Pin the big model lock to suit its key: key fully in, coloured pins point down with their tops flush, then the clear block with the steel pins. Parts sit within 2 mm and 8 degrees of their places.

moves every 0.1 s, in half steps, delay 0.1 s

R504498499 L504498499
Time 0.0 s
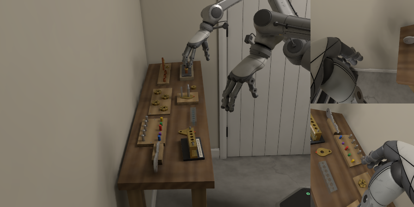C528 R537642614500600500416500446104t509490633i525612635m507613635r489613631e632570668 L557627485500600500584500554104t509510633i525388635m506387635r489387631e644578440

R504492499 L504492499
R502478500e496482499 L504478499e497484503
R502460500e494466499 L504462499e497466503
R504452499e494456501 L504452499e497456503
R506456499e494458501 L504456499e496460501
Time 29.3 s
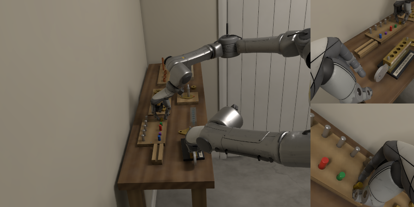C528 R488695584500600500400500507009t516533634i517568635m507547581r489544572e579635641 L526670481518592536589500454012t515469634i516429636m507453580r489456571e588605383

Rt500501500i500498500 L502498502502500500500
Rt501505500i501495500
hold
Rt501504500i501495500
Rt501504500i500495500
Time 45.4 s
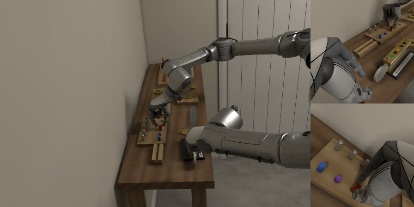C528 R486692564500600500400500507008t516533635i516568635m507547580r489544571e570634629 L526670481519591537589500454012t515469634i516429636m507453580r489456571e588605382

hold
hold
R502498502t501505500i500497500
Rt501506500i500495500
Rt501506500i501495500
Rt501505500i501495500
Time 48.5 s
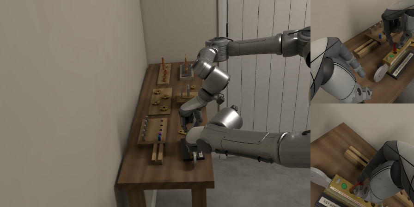C528 R519677521500600500400500498000t517540634i517563635m507549568r489546561e559627609 L526670481519591537589500454012t515469634i516429636m507453580r489456571e588605383

R503502503503500503500
R505506503503500505500
R506512501
R504514501500500502500
R502518502
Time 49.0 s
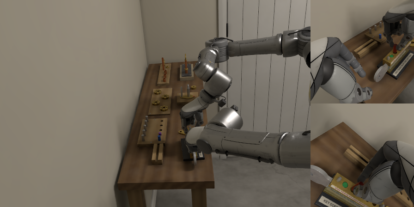C528 R519679521498600502400498498000t517540634i517563635m507549568r489546561e559627608 L526670481519591537589500454012t515469634i516429636m507453580r489456571e588605383

R502518502
R502514502
R503506503
R502502502
hold
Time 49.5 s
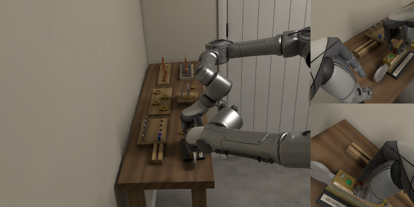C528 R519683521498600502400498498000t517540634i518563635m507549568r489546561e559629608 L526670481519591537589500454012t515469634i516429636m507453580r489456571e588605383

R502498502
hold
hold
hold
Rt501506498i501495498
Rt500499500i500499500
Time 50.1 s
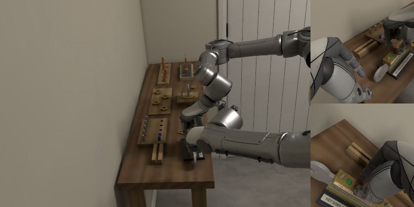C528 R519683521498600502400498498000t517540634i518563635m507549568r489546561e559629608 L526670481519591537589500454012t515469634i516429636m507453580r489456571e588605383

Ri500501500
hold
Rt500499500i500501500
Ri500501500
Rt499497500i499503500
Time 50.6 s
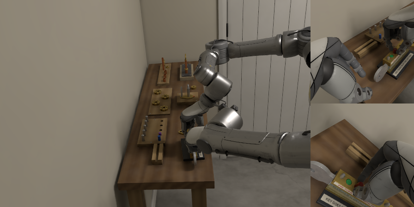C528 R519683521498600502400498498003t516538635i518565635m507549568r489546561e559629608 L526670481519591537589500454012t515469634i516429636m507453580r489456571e588605383

Rt499496500m500500502r500499502
Rm500498504r500499505
Rm500497506r500499506
R502492502m500499507r500499506
R502480502r500499505
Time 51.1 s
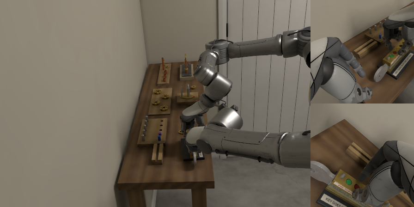C528 R519683521498600502400498498007t516534635i517568635m507546573r489545566e559629608 L526670481519591537589500454012t515469634i516429636m507453580r489456571e588605383

R490470512m500500504r500499504
R472464533500502500500m499500502e505486522
R450474554m499500502e511494532
R433490569498504498500m500501502
R425504579498506498500
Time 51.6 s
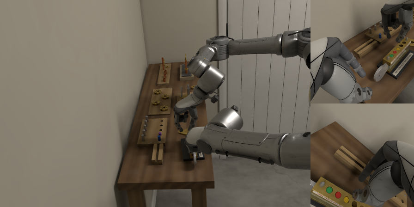C528 R511676529498600502400498499007t516534635i517568635m507546578r489544571e560626612 L526670481519591537589500454012t515469634i516429636m507453580r489456571e588605383

R423510582498508498500m500501502
R423510578498508500500
R424514577498506500500
R435530569500506500500
R452552553
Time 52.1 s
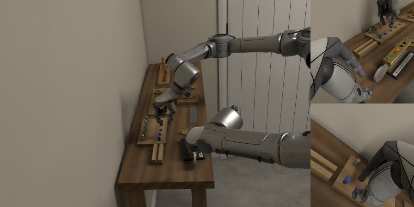C528 R491680549500600500400500505008t516534635i517568635m507547580r489544571e564627621 L526670481519591537589500454012t515469634i516429636m507453580r489456571e588605382

R472564531
R490562512e503544493
R500548502
R504534501
R502516502
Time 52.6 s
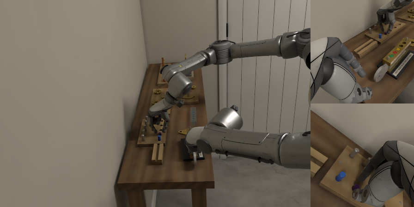C528 R486694554500600500400500507008t516534635i517568635m507547580r489544571e566635622 L526670481519591537589500454012t515469634i516429636m507453580r489456571e588605382

hold
R504502499
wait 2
R502498502
Rt500502500i500499500
Rt501506500i500496500
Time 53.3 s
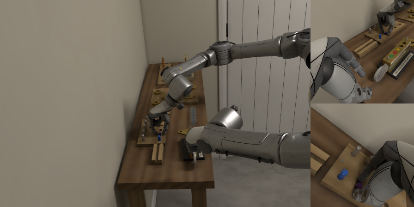C528 R486696554500600500400500506008t516534635i517568635m507547580r489544571e566636622 L526670481519591537589500454012t515469634i516429636m507453580r489456571e588605382

Ri500496500
Rt501505500i500495500
Rt501505500i501495500
Rt500504499i500497499m500500499
Rt501508497i501493497m500500497r500500498
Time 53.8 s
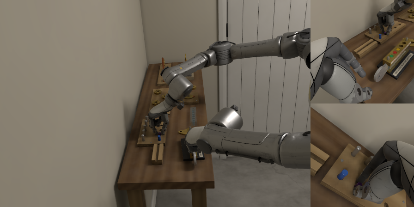C528 R486696554500600500400500506001t517539635i517564636m507547580r489544571e566636622 L526670481519591537589500454012t515469634i516429636m507453580r489456571e588605382

Rt501512495i502489495m500500496r500500497
R502496502t501511496r500500497
R502486502t501512496i502490497m500500497r500500497
R502472502t501512496m500500497r500500497
R506446499t501511496m500500497r500500497
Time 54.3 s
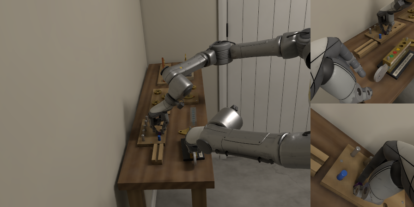C528 R486695554500600500400500507000t517540634i518563635m507548576r489544567e566635622 L526670481519591537589500454012t515469634i516429636m507453580r489456571e588605382

R511424496500498500500t501511497m500500497r500501497
R533416481500496500500t501509497i501490497m500500497r500501497
R557424461500492500500t500506498i500494498m500500497r500501497
R581444446500492500500t501507498i501493498m500500497r500501498
R591466440500492498500t501509497i501492497m500500497
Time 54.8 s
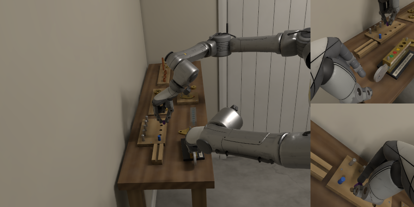C528 R494677549499600500400499503000t517540634i517563635m507548571r489545562e565626624 L526670481519591537589500454012t515469634i516429636m507453580r489456571e588605382

R597486436500492498500t501510497i501490497m500501497r499501499e493504485
R593496437500494498500t501512497
R579510448t501512497i502490497r500501499
R559522461t501511496
R534528478t501511496i502489496
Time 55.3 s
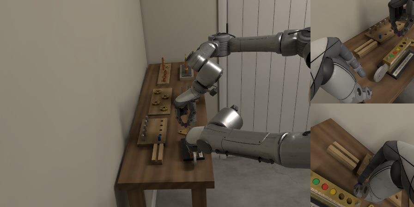C528 R516676534499600500400499498000t517540634i517563635m507549568r489546560e563625620 L526670481519591537589500454012t515469634i516429636m507453580r489456571e588605382

R515524493t501507498i501492498
R506514501t500504499i500496499m500499501r500500501
Rm500499503r500499502
Rr500499503
Rm500500503
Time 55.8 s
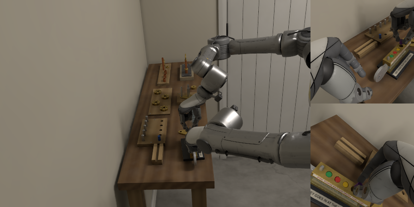C528 R518680532500600500400500498000t517540634i517564636m507548569r489546562e563628618 L526670481519591537589500454012t515469634i516429636m507453580r489456571e588605383

hold
R503502503498500500500
R503506503496500499500
R505510503
R502512502
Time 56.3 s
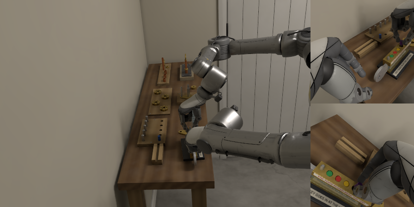C528 R519681532501600499400501498000t517540634i517564636m507548572r489546563e563629619 L526670481519591537589500454012t515469634i516429636m507453580r489456571e588605383

R502510500
R502506502
hold
R503500503
R502500502
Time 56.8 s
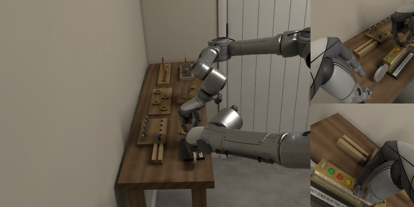C528 R519683532501600498400501498000t517540634i517564636m507548572r489546563e564630619 L526670481519591537589500454012t515469634i516429636m507453580r489456571e588605382

hold
Rt501504499
Rt500501500i500499500
Rt500499500i500501500
hold
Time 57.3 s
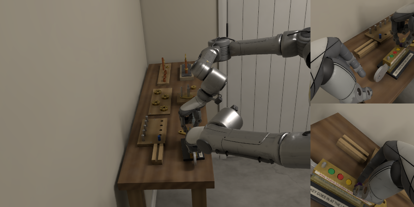C528 R519683532501600498400501498001t517539635i517564636m507548572r489546563e563630619 L526670481519591537589500454012t515469634i516429636m507453580r489456571e588605383

Rt500499500i500501500
Rt500499500i500501500
Rt500497500i500503500
Rt499495500i499504500m500500502r500499502
Ri499502500r500499504
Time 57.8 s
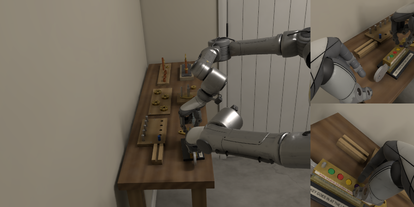C528 R519683532501600498400501498007t516535635i517568636m507548572r489545564e563630619 L526670481519591537589500454012t515469634i516429636m507453580r489456571e588605383

Rm500500502r500499505
R502496502m500500502r500499505
R502486502m500500502
R499474504m499500502r500499502
R476466511m499500502
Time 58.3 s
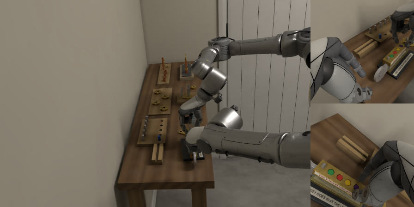C528 R519682532501600498400501498009t516533635i516568636m507548575r489544570e563630619 L526670481519591537589500454012t515469634i516429636m507453580r489456571e588605383

R449468521500502500500m500500502r500500501
R425484530502506500500m500500502
R407500536502508502500m500500502
R400512540500508502500m500500502e496512489
R402518539500508502500m500500502e495518485
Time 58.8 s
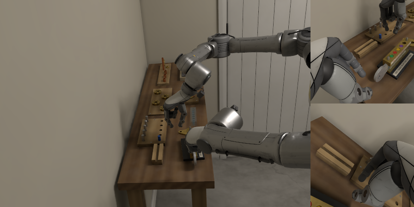C528 R498678539501600500400501503009t516533635i516568636m507548578r489543571e563626618 L526670481519591537589500454012t515469634i516429636m507453580r489456571e588605383

R421536533500508502500e493526479
R442552525e496532480
R470560513501502504500
R489552506
R500538502
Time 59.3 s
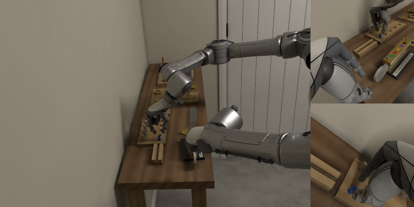C528 R485689544501600500400501507009t516533635i516568636m507548580r489543571e562632614 L526670481519591537589500454012t515469634i516429636m507453580r489456571e588605382

R503526503
R502514502
hold
hold
hold
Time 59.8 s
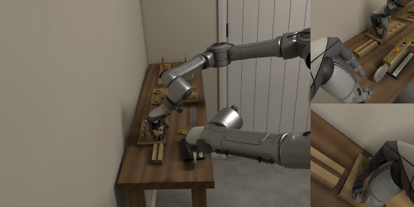C528 R485694544500600500400500507009t516533635i516568636m507548580r489543571e562635614 L526670481519591537589500454012t515469634i516429636m507453580r489456571e588605382

Rt501505500i501495500
Rt501506500i501494500
Rt501506500i501493500
Rt501506500i501494500
Rt500503499i500496499
Rt501507497i501492497m500499499r500500498
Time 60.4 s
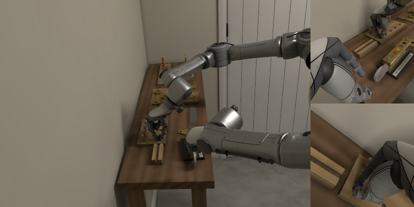C528 R485694544500600500400500507001t516538635i517563637m507548580r489543571e562635614 L526670481519591537589500454012t515469634i516429636m507453580r489456571e588605382

Rt501512495i502488495m500500496r500500497
Rt501513496r500500497
R504492501t501513496i502488496m500500497r500500497
R504482501t501513496m500500497r500500497
R502462502t501512496m500500497r500500497
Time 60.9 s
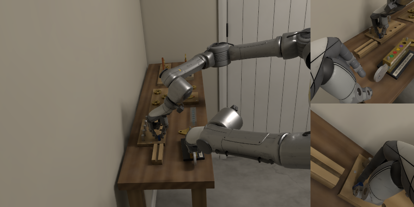C528 R485693544500600500400500507000t517539634i518562636m507547575r489544567e562634614 L526670481519591537589500454012t515469634i516429636m507453580r489456571e588605382

R504440501500498500500t501512497m500500497r500501497
R518424498500496500500t501512497m500500497r500501497
R538414494500494500500t501512496m500500497r500501497
R565426488500492500500t501512496m500500497r500501497e507470521
R590450481500492498500t501512496m500500497e509482523
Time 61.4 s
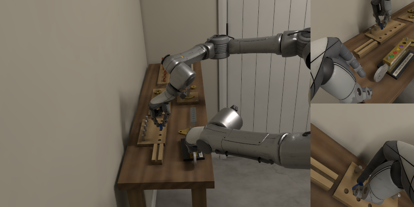C528 R490677543499600500400499504000t517539634i518562636m507548571r489545562e562626617 L526670481519591537589500454012t515469634i516429636m507453580r489456571e588605382

R604478480500492498500e511496524
R606492479500494498500t501512496m500501498r500501499
R594504480500496498500
R574520484
R549528492
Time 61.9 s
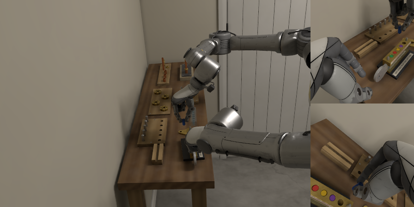C528 R514673538499600500400499498000t517539634i518562636m507549568r489546560e565623623 L526670481519591537589500454012t515469634i516429636m507453580r489456571e588605382

R524528497
R508518500
hold
hold
R502498502
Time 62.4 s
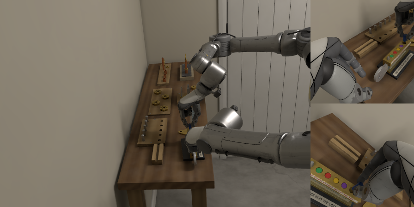C528 R518678537500600500400500498000t517539634i518562636m507549568r489546560e565626623 L526670481519591537589500454012t515469634i516429636m507453580r489456571e588605382

hold
R502502502498500502500
R504506501498500509500
R507512503498500511500
R505516503
R502518502
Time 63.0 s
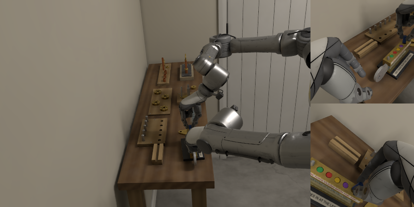C528 R519680537495600499400495498000t517539634i518562636m507549568r489546560e566628624 L526670481519591537589500454012t515469634i516429636m507453580r489456571e588605382

R502516502
R502510502
hold
hold
hold
Rt501506498i501494498
